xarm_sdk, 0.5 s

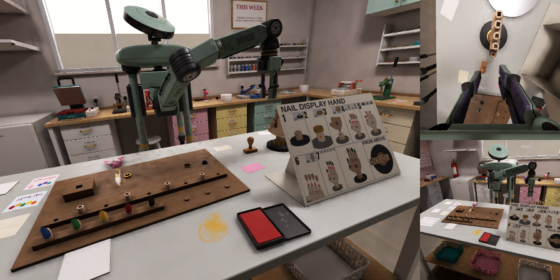R 557 398 264, 0 1 -100, 97 25 0, 36. Base. Camera 1282 -126 378, -89 31 -34, 34 94 -6
arm.set_servo_cartesian([557.5, 398.2, 264.1, 179.8, -0.6, 104.5])
arm.set_gripper_position(258)
base.move(0.0, 0.0, 0.0)

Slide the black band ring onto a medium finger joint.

arm.set_servo_cartesian([568.8, 272.9, 230.4, 180.8, 0.0, 94.7])
